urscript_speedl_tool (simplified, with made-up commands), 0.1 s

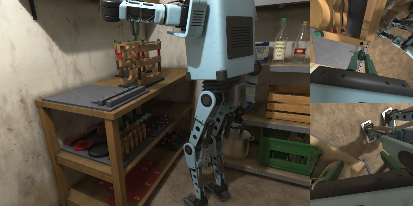R 559 740 1333, -14 99 -4, -93 -14 -34, 110. L -117 -22 1278, 0 100 0, 89 0 -46, 20. Base. Camera 1172, -1 32 95, 100 4 0

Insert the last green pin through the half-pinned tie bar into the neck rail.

right: speedl(in_tool([0.000, 0.000, 0.000, 0.00, 0.00, 0.00]), a=5)
right: rq_move(0)
left: speedl(in_tool([0.063, -0.011, 0.010, 0.00, 0.00, 0.00]), a=5)
left: rq_move(252)
set_base([0.000, 0.000, 0.00])
